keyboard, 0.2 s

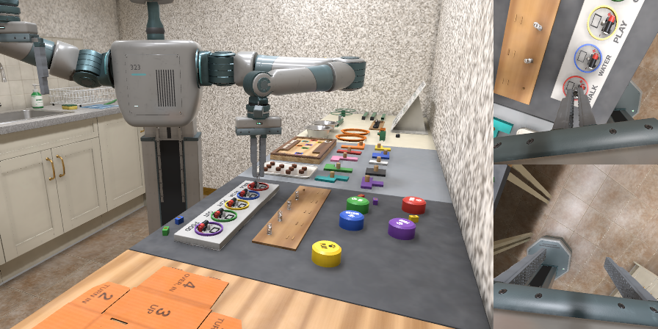R -601 71 975, 0 100 0, -100 0 0, 128. L 33 321 1045, 0 100 0, -99 0 -12, 10. Base. Camera 387, 0 27 96, 100 0 0

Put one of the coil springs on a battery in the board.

L> f7 x10
